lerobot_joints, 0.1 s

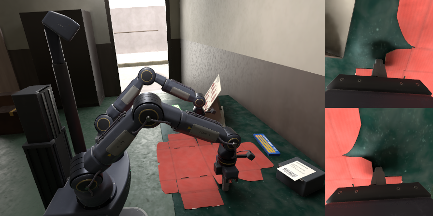R joints -13 48 -17 71 -9 63 4, 584 -204 16, 0 -1 -100, 2 -100 1, 0. L joints -5 45 -5 73 -19 63 11, 576 217 15, 0 0 -100, 2 -100 0, 0. Torso joints 360. Base. Camera 328 -822 622, 4 93 -37, 100 -7 -6
{"right_j1.pos": -12.6, "right_j2.pos": 47.9, "right_j3.pos": -16.8, "right_j4.pos": 71.3, "right_j5.pos": -9.0, "right_j6.pos": 62.5, "right_j7.pos": 4.2, "right_grip.pos": 0, "left_j1.pos": -4.6, "left_j2.pos": 45.4, "left_j3.pos": -4.8, "left_j4.pos": 73.3, "left_j5.pos": -18.7, "left_j6.pos": 63.1, "left_j7.pos": 11.1, "left_grip.pos": 0, "t1.pos": 360.5, "forward.pos": 0.0, "left.pos": 0.0, "turn_left.pos": 0.0}

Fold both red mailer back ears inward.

{"right_j1.pos": -12.9, "right_j2.pos": 47.9, "right_j3.pos": -16.8, "right_j4.pos": 71.3, "right_j5.pos": -9.0, "right_j6.pos": 62.6, "right_j7.pos": 4.5, "right_grip.pos": 0, "left_j1.pos": -4.9, "left_j2.pos": 45.5, "left_j3.pos": -4.9, "left_j4.pos": 73.5, "left_j5.pos": -18.7, "left_j6.pos": 62.9, "left_j7.pos": 11.4, "left_grip.pos": 1, "t1.pos": 360.5, "forward.pos": 0.0, "left.pos": 0.0, "turn_left.pos": 0.0}
